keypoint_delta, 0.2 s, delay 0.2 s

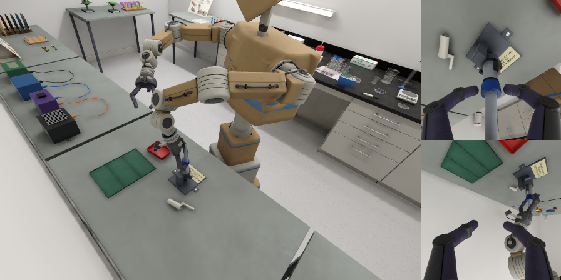R -242 529 759, 4 50 -87, 100 0 5, 46, tips 0 -32 146, 0 31 146. L -40 678 575, 38 93 -1, 2 0 100, 40, tips 0 29 130, 0 -28 130. Base. Camera 808, 6 68 73, 100 -9 0

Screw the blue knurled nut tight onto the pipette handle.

R500500499496500500505500501t500500499i500499500 L519501464413499548508500606t500500500i500500500 B500500500
